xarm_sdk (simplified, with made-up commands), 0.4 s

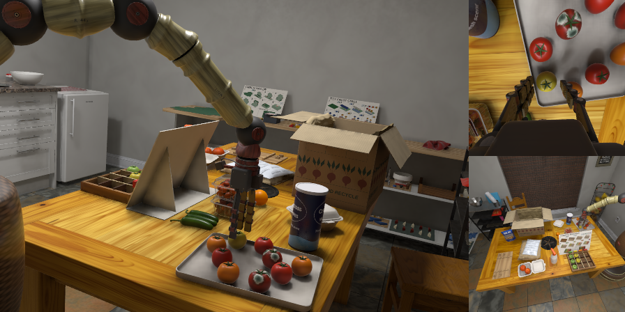R 685 -291 845, -1 0 -100, -96 -27 1, 62. Base. Camera -201 -967 1302, 76 62 -22, 65 -76 11
arm.set_servo_cartesian([684.9, -290.7, 844.8, 179.6, 0.2, -74.3])
arm.set_gripper_position(399)
base.move(0.0, 0.0, 0.0)

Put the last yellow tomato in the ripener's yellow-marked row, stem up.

arm.set_servo_cartesian([685.6, -290.6, 835.0, 179.6, 0.3, -74.3])
base.move(0.0, -0.1, 0.0)
